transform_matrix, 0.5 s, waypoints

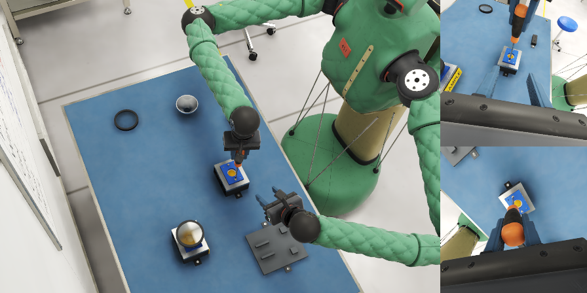R 718 157 236, 0 0 -100, 91 -42 0, 29. L 714 321 246, 0 -83 -55, -100 0 0, 50. Base. Camera 1253 829 1766, -28 -41 -87, -87 49 5
right matrix: 0.416 0.909 0.002 0.718 0.909 -0.416 -0.003 0.157 -0.002 0.003 -1.000 0.236; gripper: 0.029
left matrix: -0.002 -1.000 -0.002 0.714 -0.552 0.003 -0.834 0.321 0.834 -0.001 -0.552 0.246; gripper: 0.050
base: 0.000 0.000 0.000

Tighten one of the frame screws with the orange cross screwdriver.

right matrix: 0.419 0.908 0.001 0.719 0.908 -0.419 -0.002 0.158 -0.001 0.002 -1.000 0.231; gripper: 0.000
